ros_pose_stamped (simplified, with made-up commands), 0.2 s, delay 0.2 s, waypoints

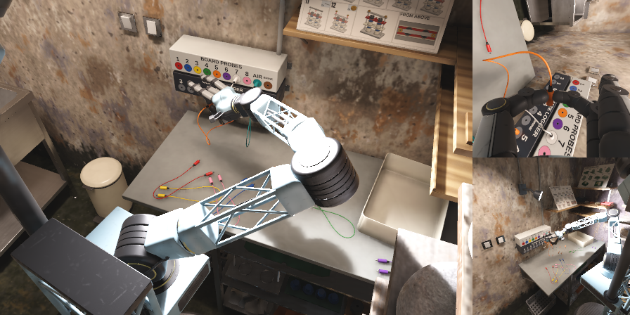R 664 211 350, 23 85 -48, 6 48 88, 4, tips 0 -17 156, 30 101 174, 0 11 159, -30 94 176. Base. Camera -249 -486 1239, 59 37 -72, 52 -85 -2
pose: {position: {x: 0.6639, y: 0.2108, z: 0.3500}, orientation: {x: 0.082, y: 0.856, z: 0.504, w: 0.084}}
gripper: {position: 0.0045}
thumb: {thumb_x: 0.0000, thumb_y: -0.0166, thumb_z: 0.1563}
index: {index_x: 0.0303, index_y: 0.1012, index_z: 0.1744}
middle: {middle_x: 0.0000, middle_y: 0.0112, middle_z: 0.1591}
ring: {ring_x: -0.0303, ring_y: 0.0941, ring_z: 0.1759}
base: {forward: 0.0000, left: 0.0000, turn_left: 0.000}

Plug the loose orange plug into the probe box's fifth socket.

pose: {position: {x: 0.6717, y: 0.2355, z: 0.3563}, orientation: {x: 0.056, y: 0.816, z: 0.570, w: 0.070}}
gripper: {position: 0.0000}
thumb: {thumb_x: 0.0000, thumb_y: -0.0011, thumb_z: 0.1464}
index: {index_x: 0.0303, index_y: 0.1070, index_z: 0.1703}
middle: {middle_x: 0.0000, middle_y: -0.0150, middle_z: 0.1399}
ring: {ring_x: -0.0303, ring_y: 0.0950, ring_z: 0.1760}
base: {forward: 0.0002, left: 0.0000, turn_left: 0.000}
